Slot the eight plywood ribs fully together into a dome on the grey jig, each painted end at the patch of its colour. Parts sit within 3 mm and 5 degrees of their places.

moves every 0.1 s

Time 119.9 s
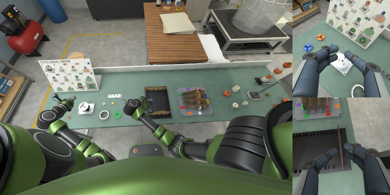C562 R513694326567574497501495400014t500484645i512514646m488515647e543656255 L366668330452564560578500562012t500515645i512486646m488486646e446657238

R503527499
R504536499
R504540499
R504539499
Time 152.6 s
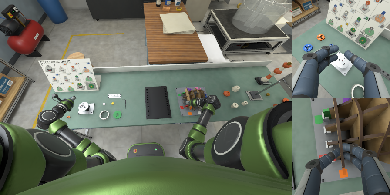C562 R593713347508589544600491501000t500492644i512509646m488509646e557656253 L366668330452564560578500562012t500515645i512486646m488486646e446657238

R500507500
R500507500
hold
hold
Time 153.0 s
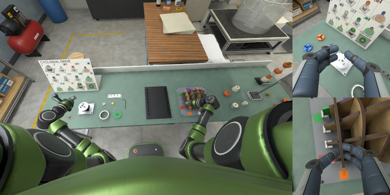C562 R593715347508590544600491501000t500492644i512509646m488509646e557656253 L366668330452564560578500562012t500515645i512486646m488486646e446657238

hold
hold
Rt500514494i500485493m500486494
Rt500505498i500495498m500495498
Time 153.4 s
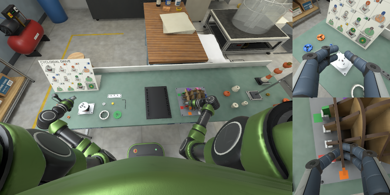C562 R593715347508590544600491501000t500492645i512509646m488509646e557656253 L366668330452564560578500562012t500515645i512486646m488486646e446657238

Rt500499500i500501500m500501500
Rt500498500i500502500m500502500
Rt500497500i500503500m500503500
Rm500503500
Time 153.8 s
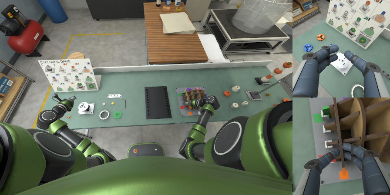C562 R593715347508590544600491501005t500489645i512511646m488511646e557656252 L366668330452564560578500562012t500515645i512486646m488486646e446656238

Ri500502500
Rt500498500
Rt500497500i500502500m500501500
Rm500501500
